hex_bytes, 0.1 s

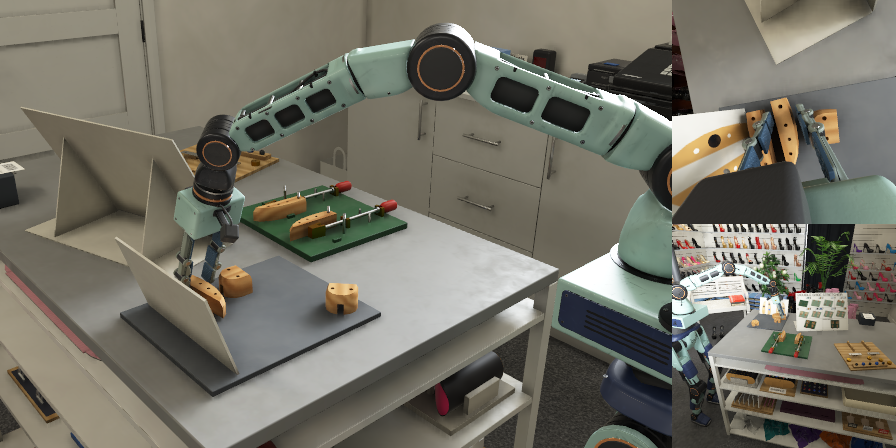R -239 586 1106, -24 94 23, 69 0 72, 42. Base. Camera 638, 0 40 92, 100 -1 0

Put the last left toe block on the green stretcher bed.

8007FB808800800800B29800800800
